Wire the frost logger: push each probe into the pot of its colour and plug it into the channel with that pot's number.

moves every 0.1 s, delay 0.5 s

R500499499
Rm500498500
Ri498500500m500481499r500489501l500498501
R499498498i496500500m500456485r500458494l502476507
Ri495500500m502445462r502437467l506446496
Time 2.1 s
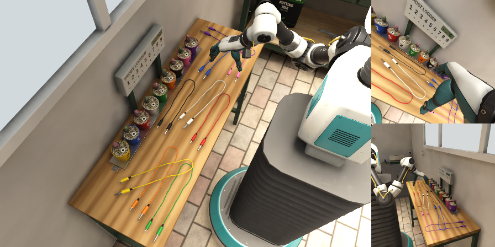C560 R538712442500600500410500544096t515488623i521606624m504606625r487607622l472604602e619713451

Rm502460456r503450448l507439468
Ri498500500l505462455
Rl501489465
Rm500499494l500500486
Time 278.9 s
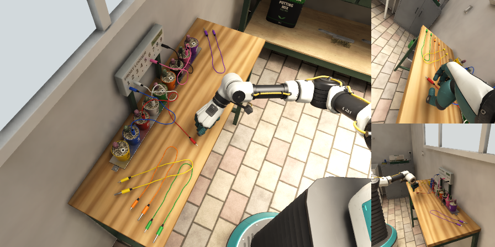C560 R524753389493600494429491430011t517529606i518565608m506544575r490540566l479539560e620696397

R519504497493502490500
R510501498496501494500
hold
hold
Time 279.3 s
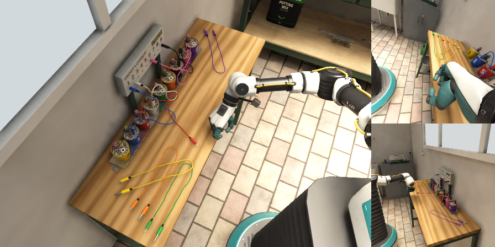C560 R541757386519594473423497436011t517529606i518565608m506544575r490540566l479539560e624691400

R500499499
hold
B505500500
B514499500
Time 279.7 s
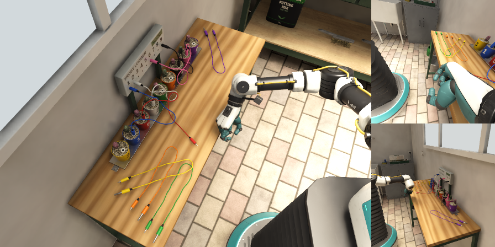C560 R547758385528590466422500437011t517529606i518565608m506544575r490540566l479539560e624691400

B524498500
B532498500
B539498500
B543498499
B546497499
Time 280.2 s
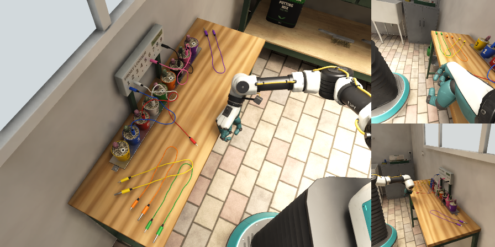C560 R546758385527590466422500437011t517529606i518565608m506544575r490540566l479539560e621691400

B545497500
B542498500
B539498500
B532498500
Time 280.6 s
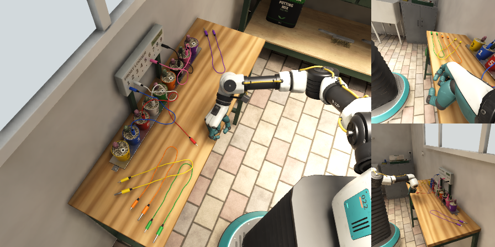C560 R528759387528590466422500437011t517529606i518565608m506544575r490540566l479539560e605691402

B524499500
B515499500
hold
hold
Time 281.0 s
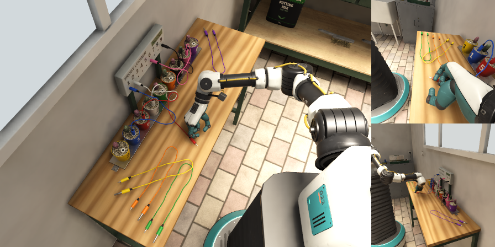C560 R509759389528590466422500437011t517529606i518565608m506544575r490540566l479539560e587691404

hold
hold
hold
hold
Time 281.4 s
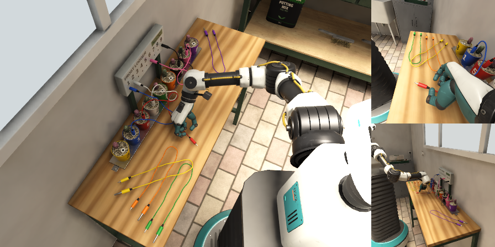C560 R501759390528590466422500437011t517529606i518565608m506544575r490540566l479539560e580690406

hold
hold
hold
R501499498
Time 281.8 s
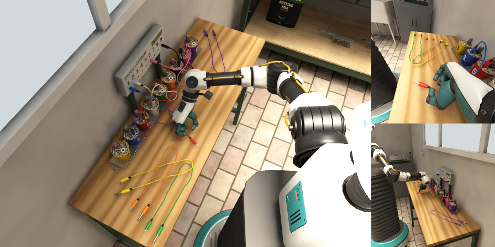C560 R503758390527590466422500437011t517529606i518565608m506544575r490540566l479539560e580691405

R504504494500499500500
R507510490
R509513488500499500500
R508512489
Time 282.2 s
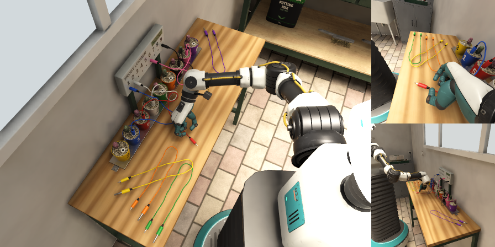C560 R502759390528590466422500437011t517529606i518565608m506544575r490540566l479539560e580691405

R505511493500499500500
R503510495
R501509497
R501507498
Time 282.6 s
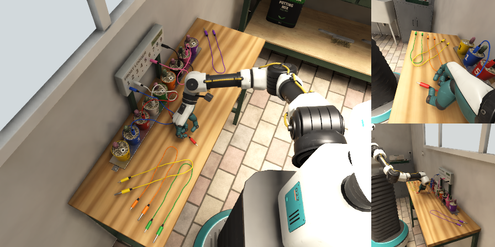C560 R504762388528590466423500437011t517529606i518565608m506544575r490540566l479539560e581693404

R500503499
R500501499t500500501
hold
hold
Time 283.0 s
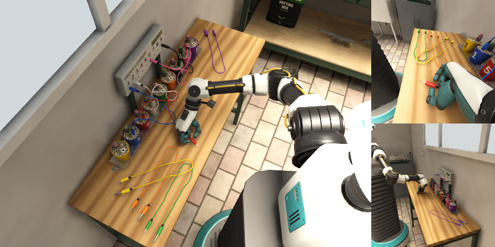C560 R506767385528590466423500436011t517529606i518565608m506544575r490540566l479539560e582697401

Rt500505501i500495501
hold
hold
Ri501495500
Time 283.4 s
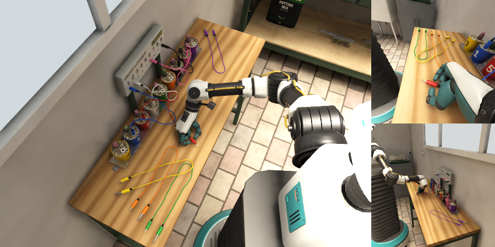C560 R506768385528590466423500436011t518529606i518565607m506544575r490540566l479539560e582698401

Ri500495500
Rt499498500i500495500
Rt499498500i500499500
Rt500507496i501493496m500500498r500500499l500501499
Rt501515492i503487492m500500497r500500497l501500497
